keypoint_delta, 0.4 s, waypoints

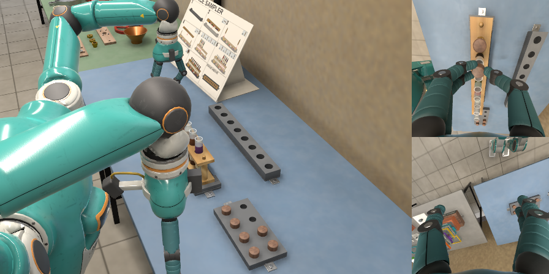R -57 512 446, 0 100 0, -11 0 99, 126, tips 0 -75 146, 12 74 147, -12 74 147. L -120 675 1207, -2 100 -2, 92 3 39, 12, tips 0 14 144, 12 -13 146, -12 -18 147. Base. Camera 856, -1 58 81, 100 1 0

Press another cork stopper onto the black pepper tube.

R500500500 L499521504489499489511500499t500470481i500525487m500530485 B500500500
